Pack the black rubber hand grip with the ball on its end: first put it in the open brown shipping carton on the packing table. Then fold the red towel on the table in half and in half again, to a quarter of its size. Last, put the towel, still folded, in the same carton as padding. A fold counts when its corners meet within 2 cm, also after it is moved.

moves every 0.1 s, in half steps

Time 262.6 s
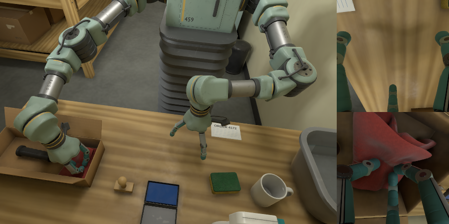C549 R434661324521598498595479477019t500467646i509505647m492505646e432585394 L533648350505600499532497405142t500582646i571459647m429459647e598585367

R507498506499498504500
R507496506500498510500
R507494506502500519500
R507494506503500523500
R505494505503500525500
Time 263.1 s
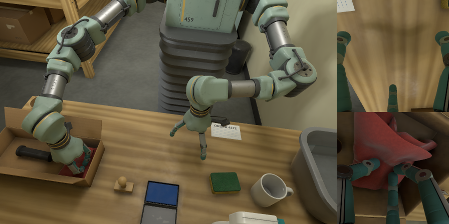C549 R434661325511599499597489478020t500466646i509505647m492505646e431584394 L533648350505600499532498405142t500582646i571459647m429459647e598585367

R505494503501500525500
R503496505500498516500
R505496505500494510500
R505496505501490504500
R509496504500488500500
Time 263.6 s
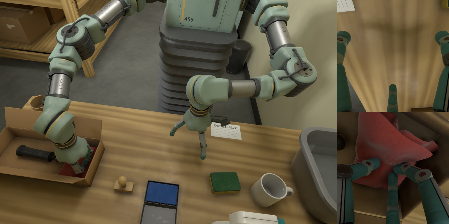C549 R434660325501600500598499481020t500466647i509505647m492505646e431583394 L533648350505600499532497405142t500582646i571459647m429459647e598585367

R509496504500486500500
R511496506500484500500
R511496506500482500500
R509496506500482500500
R509496504500486500500
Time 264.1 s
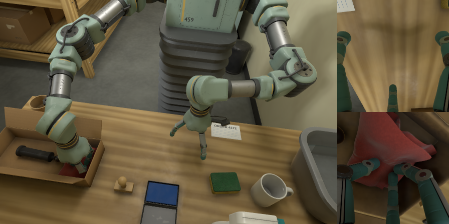C549 R436661325502600500600498493020t500466647i509505647m492505646e431583394 L533648350505600499532498405142t500582646i571459647m429459647e598585367

R507496504500488500500
hold
hold
hold
R503496505
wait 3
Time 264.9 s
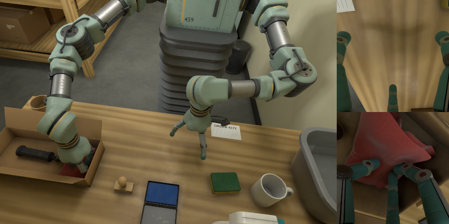C549 R436660325502600500600498497020t500466647i509505647m492505646e431583394 L533648350505600499532498405142t500582646i571459647m429459647e598585367

R501490504
R499482504500502500500
R493478503500510502500
R489480504500518502500
R487492503500522502500
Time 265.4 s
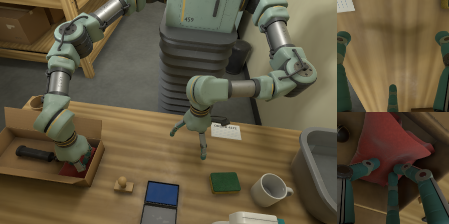C549 R435658325501600500600499491020t500466647i509505647m492505646e430581394 L533648350505600499532498405142t500582646i571459647m429459647e598585367

R487504505500520502500
R489514504500514502500
R495518503
R502516502
R503510503
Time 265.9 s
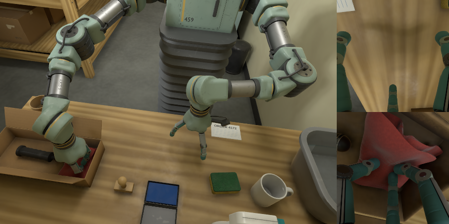C549 R433661325500600500599500483020t500466647i509505647m492505646e431583394 L533648350505600499532498405142t500582646i571459647m429459647e598585367

hold
R505500503500496500500
R507498504500494500500
R512498503500490500500
R512498503500490500500
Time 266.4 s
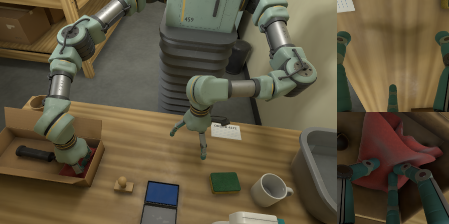C549 R433662325500600500599500486019t500466647i508505646m492505646e431583394 L533648350505600499532497405142t500582646i571459647m429459647e598585367

R514498501500488500500
R514498503500488500500
R514498503500488500500
R514498503500488500500
R512498503500490500500
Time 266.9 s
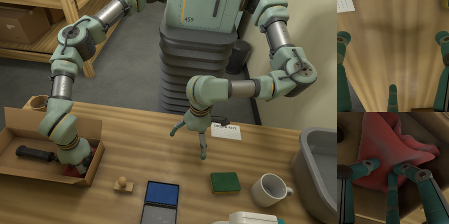C549 R435662325500600500600500495019t500466647i508504646m492505646e432583394 L533648350505600499532498405142t500582646i571459647m429459647e598585367

hold
hold
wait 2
R505496505
R504496509
R504498511
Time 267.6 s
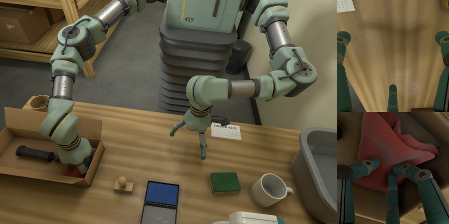C549 R436662325500600500600500497019t500466647i508504646m492505646e432583394 L533648350505600499532498405142t500582646i571459647m429459647e598585367

R503498513
hold
R502498511
hold
hold
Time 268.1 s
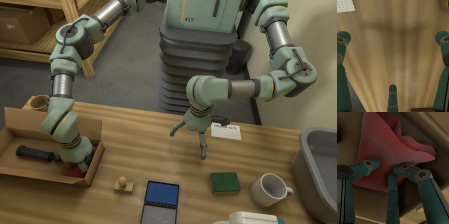C549 R436662327500600500600500497019t500466647i508505646m491505646e430583395 L533648350505600499532498405142t500582646i571459647m429459647e598585367

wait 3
R503494505
R503490505
R503484505
R502476502
R502464502
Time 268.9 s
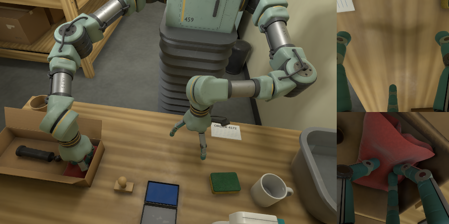C549 R436660327500600500600500497019t500466647i508505646m491505646e429582395 L532648350505600499532498405142t500582646i571459647m429459647e598585367

R499454504498502500500
R490446508498510500500
R479444512500518500500
R471448512500522500500
R468460514500520500500
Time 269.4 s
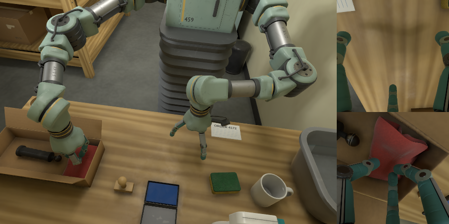C549 R432650328500600500599500487020t500466647i508505647m491505646e424577397 L533648350505600499532497405142t500582646i571459647m429459647e598585367

R479476510500514500500
R490486508
hold
hold
hold
R502476502t500508500i512507500m488507500
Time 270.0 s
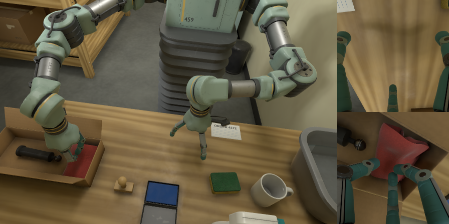C549 R430648329501600500599499483020t500466647i508505647m491505646e423575399 L533648350505600499532498405142t500582646i571459647m429459647e598585367

R501454504t500499500i522512500m479512500
R503430505t500489500i527515500m473516500
R504418509
R505412513
R508410518
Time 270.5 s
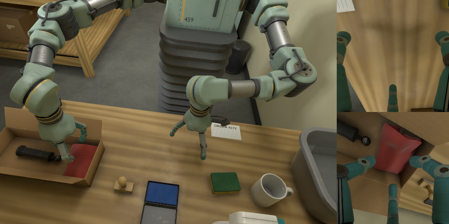C549 R430636329500600500599500483067t500458647i536520647m464521647e420569400 L533648350505600499532498405142t500582646i571459647m429459647e598585367

R509412526
R512414531
R514418538
R514420540
R514430540
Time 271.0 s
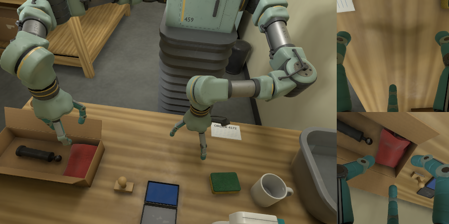C549 R432621334500600499599500483070t500457647i537521647m463522646e414559405 L533648350505600499532498405142t500582646i571459647m429459647e598585367

R513440536
R509460524
hold
hold
hold
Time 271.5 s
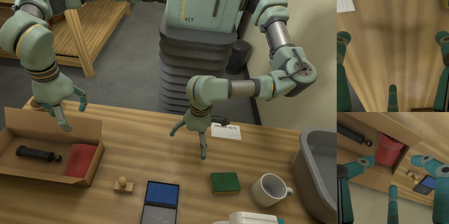C549 R433612340500600500599500483070t500457647i537521647m463522646e412555408 L533648350505600499532498405142t500582646i571459647m429459647e598585367

hold
hold
hold
hold
hold
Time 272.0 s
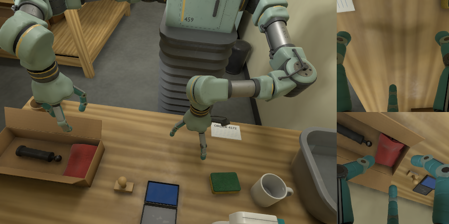C549 R433612340501600500599499483070t500457647i537521647m463522646e412555408 L533648350505600499532498405142t500582646i571459647m429459647e598585367

hold
hold
hold
hold
hold
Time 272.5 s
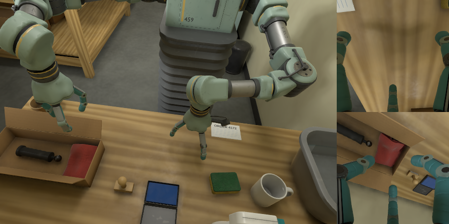C549 R433612340501600500599499483070t500457647i537521647m463522646e412555408 L533648350505600499532498405142t500582646i571459647m429459647e598585367

done
